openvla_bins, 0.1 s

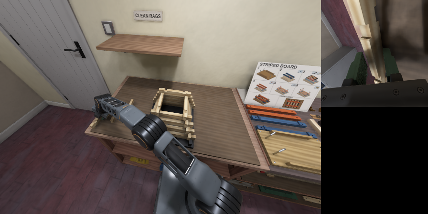R -390 56 701, -49 46 74, 82 53 22, 32. Base. Camera 1398, 0 -67 -74

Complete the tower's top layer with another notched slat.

128 128 128 128 128 128 88 128 128 128
